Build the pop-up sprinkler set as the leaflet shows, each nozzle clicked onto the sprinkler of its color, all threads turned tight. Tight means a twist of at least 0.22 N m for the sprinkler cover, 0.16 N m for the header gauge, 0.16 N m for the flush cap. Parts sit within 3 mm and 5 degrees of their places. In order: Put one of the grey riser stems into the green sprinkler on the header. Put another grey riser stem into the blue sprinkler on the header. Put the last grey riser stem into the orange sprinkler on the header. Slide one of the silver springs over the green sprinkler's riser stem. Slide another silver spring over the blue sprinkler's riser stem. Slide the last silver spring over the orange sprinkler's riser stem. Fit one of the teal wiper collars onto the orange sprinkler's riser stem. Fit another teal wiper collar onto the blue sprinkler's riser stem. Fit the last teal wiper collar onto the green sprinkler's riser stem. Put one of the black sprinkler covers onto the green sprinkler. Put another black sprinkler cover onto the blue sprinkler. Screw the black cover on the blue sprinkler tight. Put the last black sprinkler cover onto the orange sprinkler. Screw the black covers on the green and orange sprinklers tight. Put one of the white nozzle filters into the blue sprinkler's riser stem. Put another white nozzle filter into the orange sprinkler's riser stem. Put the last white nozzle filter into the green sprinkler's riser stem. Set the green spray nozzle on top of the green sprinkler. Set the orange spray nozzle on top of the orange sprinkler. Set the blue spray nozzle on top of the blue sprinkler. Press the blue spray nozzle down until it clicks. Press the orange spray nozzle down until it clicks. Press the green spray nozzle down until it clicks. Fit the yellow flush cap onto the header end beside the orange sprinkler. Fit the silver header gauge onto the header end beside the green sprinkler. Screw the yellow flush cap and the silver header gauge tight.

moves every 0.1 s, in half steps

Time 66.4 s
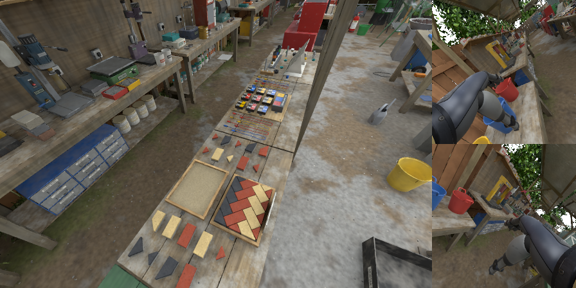C547 R151658124492587549486450586096t515488623i521606624m504606625r487607622l472604602e166688028 L052663134509587549484550415096t515512623i521394624m504394625r487393622l472396602e029688034

L502498496 B547496441
B543497445
B540497451
R499498497 B536497457
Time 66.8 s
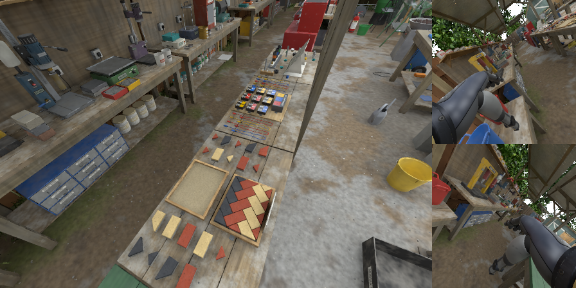C547 R176658132501587550502450587096t515488623i521606624m504606625r487607622l472604602e173688035 L080663160518587546468550419096t515512623i521394624m504394625r487393622l472396602e039688066

B532498463
B527498470
L496498498 B523499476
R497498497 B518499482
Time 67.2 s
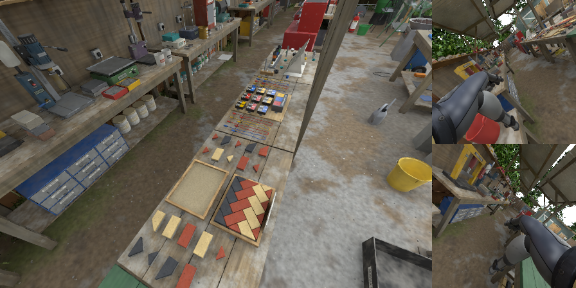C547 R192658134507587549513450586096t515488623i521606624m504606625r487607622l472604602e177688039 L100663174523587544459550424096t515512623i521394624m504394625r487393622l472396602e048688086

R496498498 L495498496 B513499488
B508499492
hold
hold
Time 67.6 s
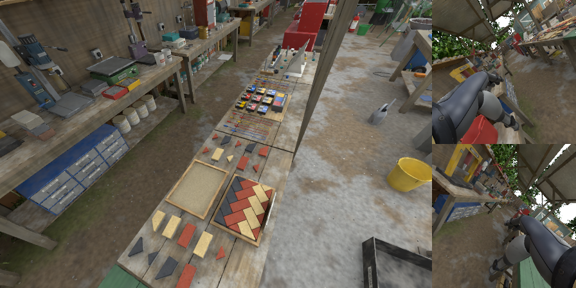C547 R196658136508587549515450585096t515488623i521606624m504606625r487607622l472604602e179688041 L105663178525587543457550425096t515512623i521394624m504394625r487393622l472396602e051688091

hold
L500500500
hold
hold
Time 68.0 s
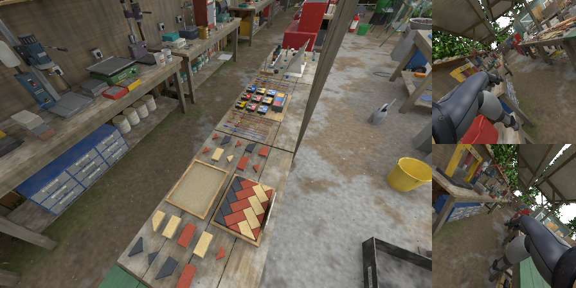C547 R196657136509587549515450585096t515488623i521606624m504606625r487607622l472604602e179688041 L105663177525587543457550425096t515512623i521394624m504394625r487393622l472396602e050688091

L500500500
hold
hold
hold
